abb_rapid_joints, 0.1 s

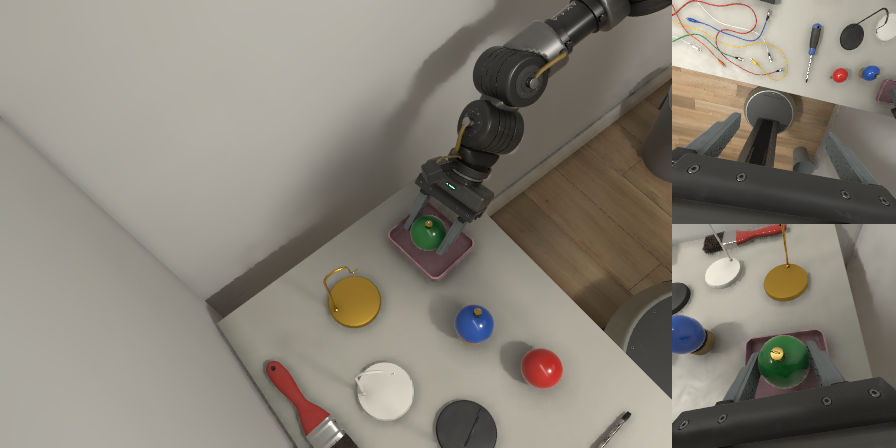R joints -12 58 0 94 -35 -15 59, 475 -545 45, 66 12 -74, 17 -98 0, 59. L joints 148 -12 -122 107 -29 42 -144, 383 -59 414, 0 0 -100, 0 -100 0, 110. Torso joints 824. Camera 740 -261 937, -16 -40 -90, -80 59 -12
T_ROB_R: MoveAbsJ [-12.4,58.3,0.0,93.6,-35.4,-14.9,58.9], vmax, fine, tool0;
T_ROB_R: g_MoveTo 58.8;
T_ROB_L: MoveAbsJ [147.9,-11.8,-121.8,106.7,-29.1,42.2,-144.0], vmax, fine, tool0;
T_ROB_L: g_MoveTo 110.0;
Set_torso [823.7];

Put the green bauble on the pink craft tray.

T_ROB_R: MoveAbsJ [-12.0,57.2,-0.9,92.2,-34.5,-14.6,57.3], vmax, fine, tool0;
T_ROB_R: g_MoveTo 56.6;
T_ROB_L: MoveAbsJ [147.9,-11.8,-121.7,106.7,-29.1,42.2,-143.9], vmax, fine, tool0;
